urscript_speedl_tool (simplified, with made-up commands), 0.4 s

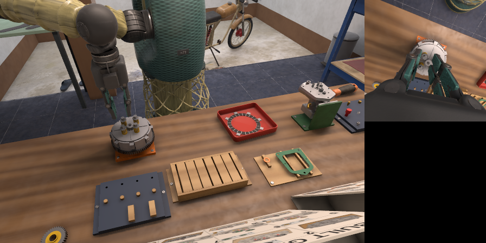R -194 392 527, 0 100 1, 97 0 26, 28. Base. Camera 529, -3 65 76, 100 4 0

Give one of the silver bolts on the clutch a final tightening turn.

speedl(in_tool([0.001, 0.000, 0.017, 0.00, 0.00, 0.00]), a=5)
rq_move(221)
set_base([0.000, 0.000, 0.000])
